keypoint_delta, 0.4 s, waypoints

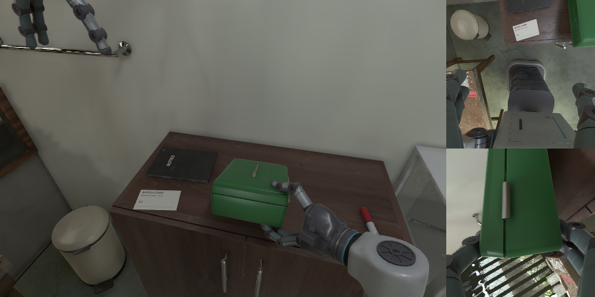R 100 435 357, -59 28 75, -12 90 -43, 76, tips 0 -47 145, 12 46 146, -12 46 146. L -258 105 433, 0 100 0, 93 0 -37, 126, tips 0 75 145, 12 -74 147, -12 -74 147. Camera 1371, -1 61 79, 100 2 0

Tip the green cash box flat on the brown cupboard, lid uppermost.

R491580463496462486510450543t500533493i500470495m500470495 L499500500501500501501500501
